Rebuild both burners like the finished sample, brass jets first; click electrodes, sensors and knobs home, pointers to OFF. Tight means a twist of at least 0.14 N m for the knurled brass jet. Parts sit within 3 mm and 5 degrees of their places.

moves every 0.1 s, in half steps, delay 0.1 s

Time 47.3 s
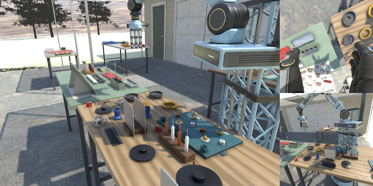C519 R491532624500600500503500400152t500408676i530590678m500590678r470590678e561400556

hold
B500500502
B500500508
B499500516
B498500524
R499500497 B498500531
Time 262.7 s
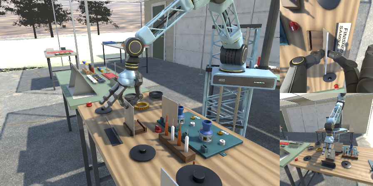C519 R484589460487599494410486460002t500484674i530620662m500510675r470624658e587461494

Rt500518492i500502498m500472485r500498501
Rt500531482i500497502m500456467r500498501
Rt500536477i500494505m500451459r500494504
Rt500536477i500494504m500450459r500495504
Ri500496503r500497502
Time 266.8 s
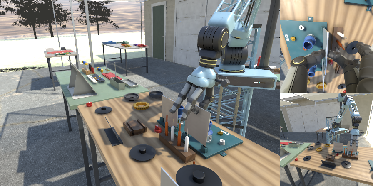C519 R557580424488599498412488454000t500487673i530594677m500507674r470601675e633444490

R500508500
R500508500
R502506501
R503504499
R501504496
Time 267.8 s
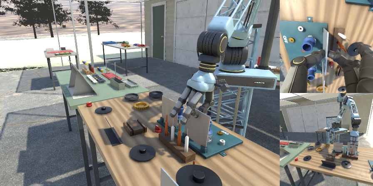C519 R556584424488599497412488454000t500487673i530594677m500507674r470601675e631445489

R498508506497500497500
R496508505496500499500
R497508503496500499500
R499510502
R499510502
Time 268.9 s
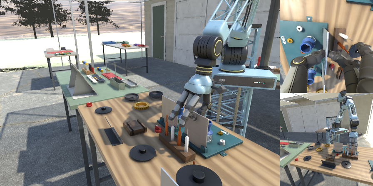C519 R556587425490599494412489454000t500487673i530594677m500507674r470601675e628446489

hold
R500500500t500528484m500457468r500506497
Rt500511495m500481490r500502499
Rt500499500m500499500r500499500
Rm500501500
Rr500498501
Rt500500499
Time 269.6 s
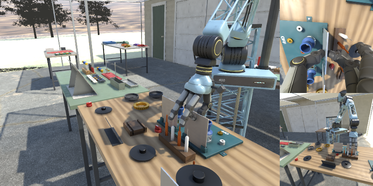C519 R556587425490599494412489454001t500485674i530594677m500509675r470601674e628445489

Rt500497500i500506497m500503500r500505498
Rt500495500m500505500
hold
Rt500497501i500510495m500504501r500507496
Rt500498502i500515491m500504502r500508495
Rt500498502i500517489m500504502r500513490
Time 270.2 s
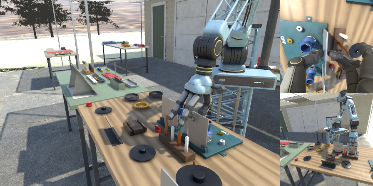C519 R556588425490599494412489454010t500481674i530602673m500514675r470606672e628446489

Ri500514489m500504502r500511492
Rt500499501i500511492r500511491
Ri500507494
Rt500499500r500505496
Ri500502498m500501500
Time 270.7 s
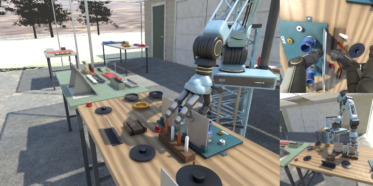C519 R556588425490599494412489454017t500478676i530623659m500519678r470622659e628446489

hold
hold
Rr500502498
R500494500t500498500m500502500r500502498
R500480500
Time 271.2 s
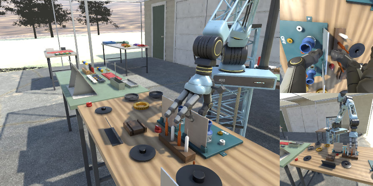C519 R556587425490599494412489454019t500478676i530624657m500520678r470623658e628446489

R499462504
R492444514500502500500
R485440529t500497500m500503500r500503497
R471462553501506498500t500494500m500506500
R458484576501508498500t500491500m500509500
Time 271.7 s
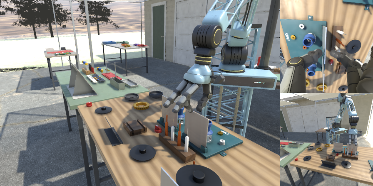C519 R554577428490599494412488455023t500476676i530624657m500522678r470623659e630441496

R449496596501510498500t500489500m500511500
R444498609503512499500t500488500m500511500
R441500612503512499500t500488500m500512500
R439500610501512498500t500488500m500512500
R441500610501512496500t500488500m500512500
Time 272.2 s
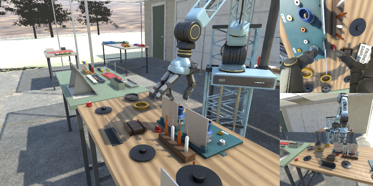C519 R541575454491599496408490463052t500461676i530624657m500537678r470622659e625436507

R443498611503512499500t500487500m500512500
R441500610503512499500t500487500m500511500
R441500610503512499500t500487500m500511500
R441500612501510498500t500488500m500512500
R441500610501510498500t500488500m500512500
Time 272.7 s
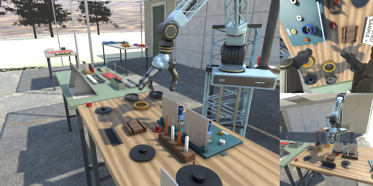C519 R525575484493600497404492474087t500444676i530624657m500554678r470622659e616434516

R441500610503512499500t500488500m500512500
R441500610503512499500
R443500611501512498500e459512512
R441500612501512498500e455514513
R441500610501512498500
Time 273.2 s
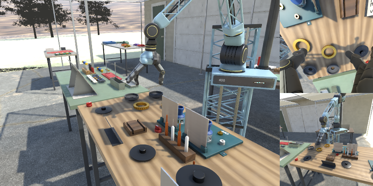C519 R510575515495600498401494484116t500430676i530624657m500569678r470622659e606436522

R441504610501512498500
R443516611503512499500
R441534610503512499500
R441556610500512500500
R444574609500512500500
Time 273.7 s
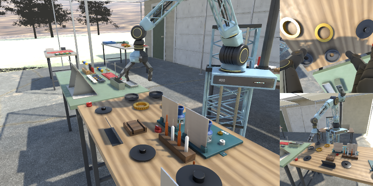C519 R494578545497600499400497495117t500429676i530624657m500570678r470622659e589443527

R451586597500510500500
R458590576502508501500
R472584551502506501500
R485570529
R495548509
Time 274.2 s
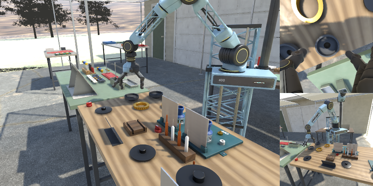C519 R482600569499600500400499504117t500429676i530624657m500570678r470622659e566458534

R500526500
R501510498
R501502498
hold
hold
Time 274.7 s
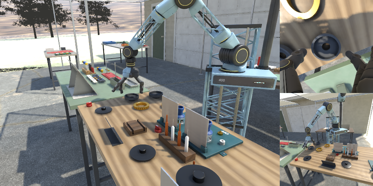C519 R481608570498600500400498504117t500429676i530624657m500570678r470622659e562462535

hold
R500508500
R500516500t500503500m500499500r500502498
R501530498t500504500m500496500e484516496
R501538498e482520496
